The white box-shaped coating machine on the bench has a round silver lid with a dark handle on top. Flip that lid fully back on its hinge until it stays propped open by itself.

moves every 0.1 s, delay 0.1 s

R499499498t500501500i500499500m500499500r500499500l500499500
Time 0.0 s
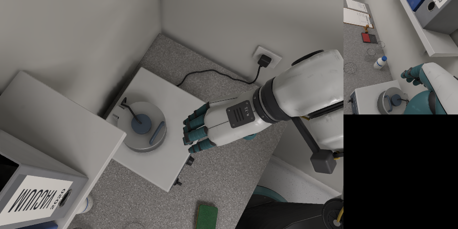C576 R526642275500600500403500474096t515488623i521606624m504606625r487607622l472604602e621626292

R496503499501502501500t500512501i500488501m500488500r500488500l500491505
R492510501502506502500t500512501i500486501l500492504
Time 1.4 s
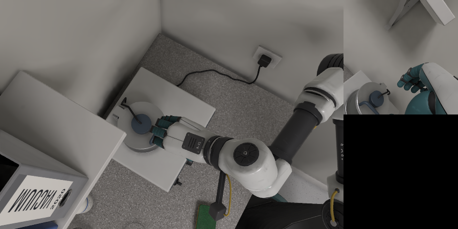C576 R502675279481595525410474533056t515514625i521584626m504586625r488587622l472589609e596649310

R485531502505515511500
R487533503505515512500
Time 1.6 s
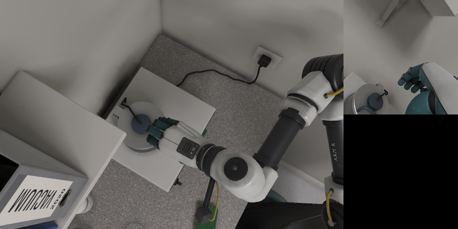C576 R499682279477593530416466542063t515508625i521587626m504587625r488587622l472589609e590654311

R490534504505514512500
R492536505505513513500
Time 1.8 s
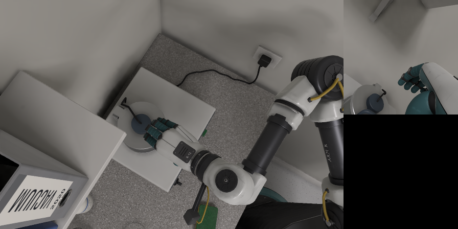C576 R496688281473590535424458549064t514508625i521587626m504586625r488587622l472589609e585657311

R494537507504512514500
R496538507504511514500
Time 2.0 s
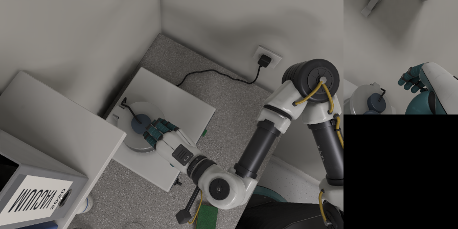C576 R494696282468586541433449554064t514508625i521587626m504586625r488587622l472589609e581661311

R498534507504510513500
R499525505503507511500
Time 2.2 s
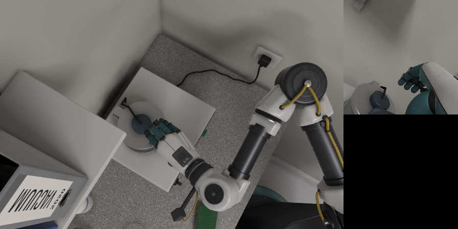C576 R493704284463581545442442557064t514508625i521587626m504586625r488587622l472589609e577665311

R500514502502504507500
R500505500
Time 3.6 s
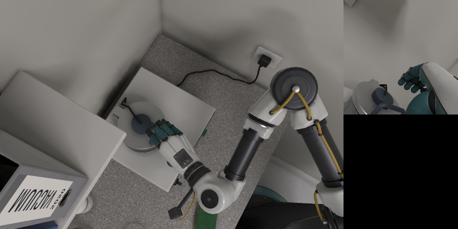C576 R493709286459577549450436559064t514508625i521587626m504586625r488587622l472589609e572665309

R498527508
R495532511500499501500
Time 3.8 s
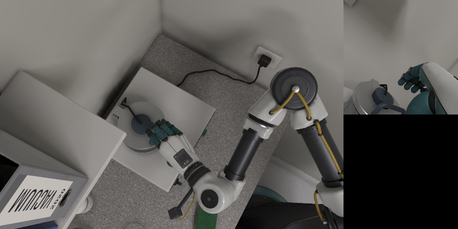C576 R493710286459577549450436559064t514508625i521587626m504586625r488587622l472589609e572666309

R492525510
R491515509500500500500
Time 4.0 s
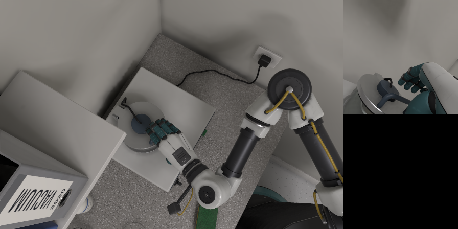C576 R492717289458577549450436558064t514508625i521587626m504586625r488587622l472589609e572671310

R490505508
R492498506
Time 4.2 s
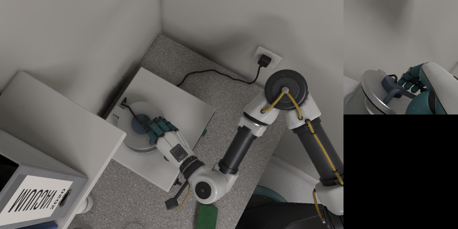C576 R490721291458577549450436558064t514508625i521587626m504586625r488587622l472589609e572673310

R496494504
R498490502t501501500
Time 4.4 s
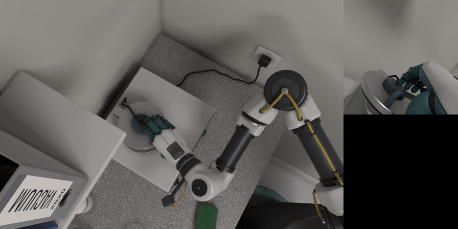C576 R488721292459577549450436558065t514506625i521587626m504586625r488587622l472589609e572672310

R498487502
R497481502501499501500t501506500
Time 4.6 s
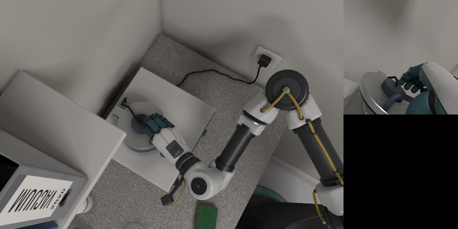C576 R488720293459577549450436559069t515502624i521587626m504586625r488587622l472589609e573673311

R496474503502499502500t501509500
R495467504502498503500t501512501
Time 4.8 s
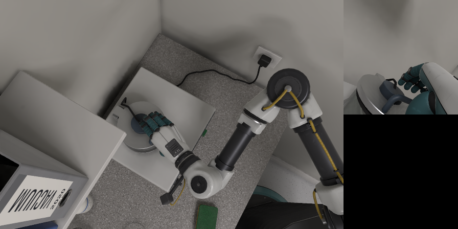C576 R487717294458577549450436558072t515499624i521587626m504586625r488587622l472589609e574675312

R492462507503498503500t501513500
R487460509503498503500t500514500
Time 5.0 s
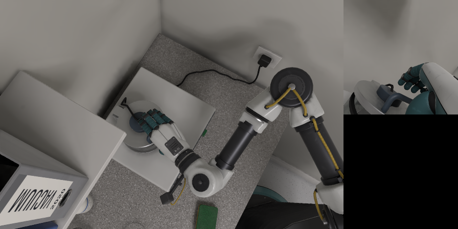C576 R487711294457575549450434557071t515500624i521587626m504586625r488587622l472589609e576677313

R483458511503498503500t500514500
R479460513503498503500
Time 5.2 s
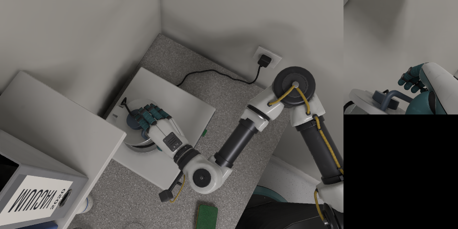C576 R484704296455574550451433555067t515505624i521587626m504586625r488587622l472589609e578678314

R477463514503498503500
R474468515504497503500
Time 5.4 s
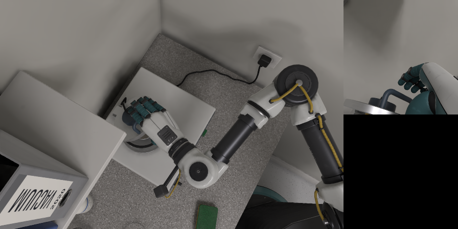C576 R480696299453572550451431553063t515508624i521587626m504586625r488587622l472589609e578675313

R473472516503497503500
R473478517503498503500
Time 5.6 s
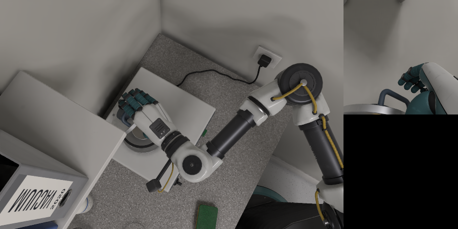C576 R475690302451570551451429551062t515509624i521587626m504586625r488587622l472589609e577670312

R474483516502498503500t500505501
R476488514502498502500t500503501
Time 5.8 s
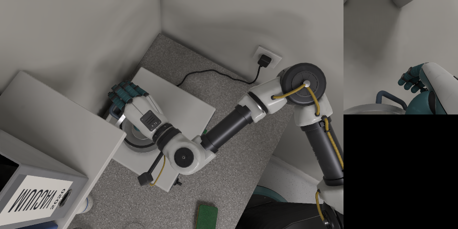C576 R469685306449568552452427549061t515511624i521587626m504586625r488587622l472589609e576664310

R478491513502498502500
R480494512502498502500t499501500
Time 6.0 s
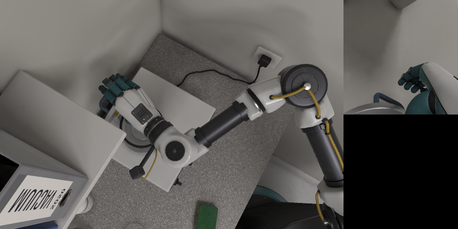C576 R464683309447567552452426547060t515512625i521587626m504586625r488587622l472589609e575660308

R482496511502498502500t499500500
R484497509t499499500
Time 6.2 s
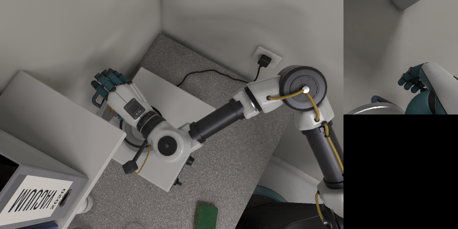C576 R460682312446566552452425545060t515512625i521587626m504586625r488587622l472589609e573658306

R485498508t500498500
R486499507500500501500t500497499
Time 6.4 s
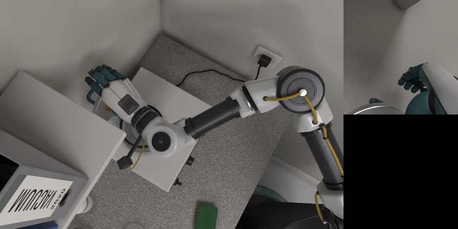C576 R456682314445565552453424544060t515511625i521587626m504586625r488587622l472589609e571656305

R488499506
R491500505t500498500
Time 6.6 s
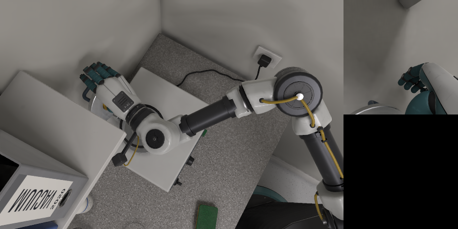C576 R453682316444565552453424544062t514510625i521587626m504586625r488587622l472589609e569654302

R492499504
Rt501499500
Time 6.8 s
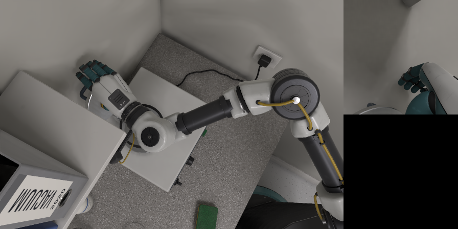C576 R451682317444565552453424544063t514508624i521587626m504586625r488587622l472589609e567653301

hold
hold
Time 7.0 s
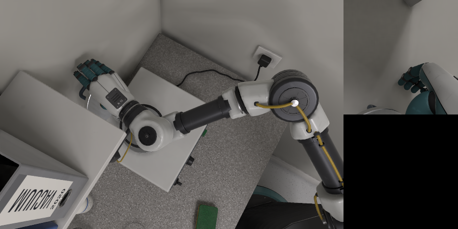C576 R450682317444565552453424544066t514506624i521587626m504586625r488587622l472589609e566653300

Rt502502500
hold
R504498497t502489501i500512500m500513500r500512500l500509497
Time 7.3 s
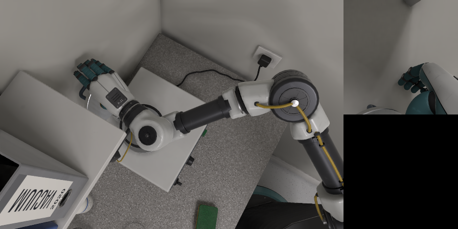C576 R450682317444565552453424544066t514505624i521587626m504586625r488587622l472589609e566653300

R513495492t503481499i500517499m500520500r500520500l500514494
R524491486t502479496i500513499
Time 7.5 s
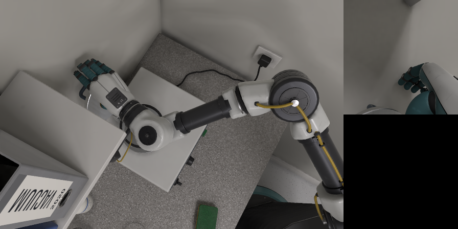C576 R450682317444565552453424544071t515503625i521590626m504589626r487590622l472591609e566653300

R533486481t500491497i500508498
R538484477t499499500l499504498
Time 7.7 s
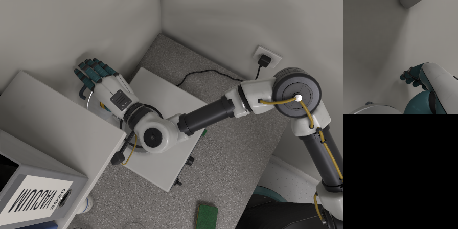C576 R454681315444565552453424544096t517489623i521603625m504604626r487605622l473600604e570655303

R540483475
R540485476t499502501
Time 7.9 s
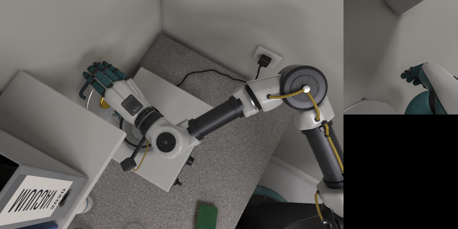C576 R461678311444564552453424544096t516486622i521605624m504606626r487607622l472602603e575659308

R539485476
R534487479
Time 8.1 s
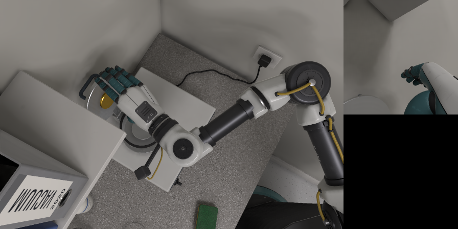C576 R469675306444564552453423544096t515487623i521606624m504606625r487607622l472604602e578665311

R527489483
R518492488
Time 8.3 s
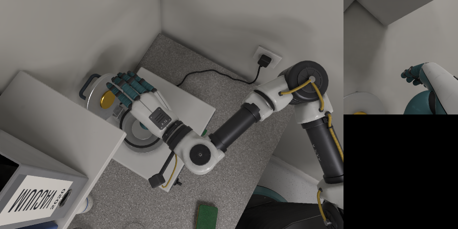C576 R477673302444564552453424544096t515488623i521606624m504606625r487607622l472604602e580672314

hold
hold
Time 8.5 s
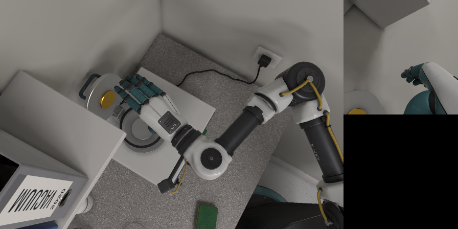C576 R481671300444564552453423544096t515488623i521606624m504606625r487607622l472604602e581676315

hold
hold
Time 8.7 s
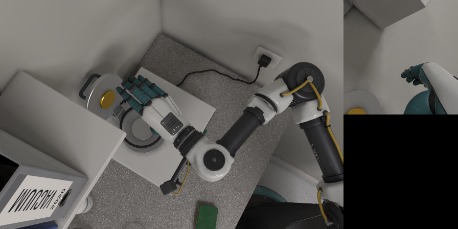C576 R481671300444564552453424544096t515488623i521606624m504606625r487607622l472604602e581676315

hold
hold
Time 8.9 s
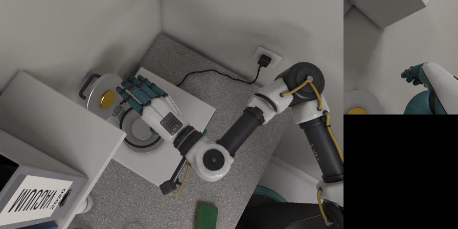C576 R481671300444565552453424544096t515488623i521606624m504606625r487607622l472604602e581676315

hold
hold
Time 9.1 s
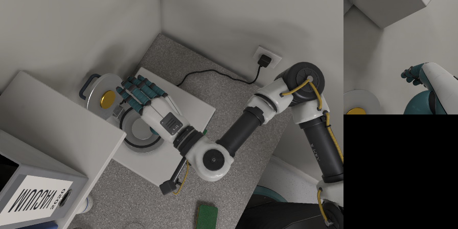C576 R481671300444565552453424544096t515488623i521606624m504606625r487607622l472604602e581676315

hold
hold
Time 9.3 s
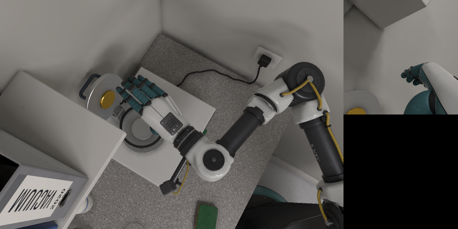C576 R481671300444565552453424544096t515488623i521606624m504606625r487607622l472604602e581676315

done
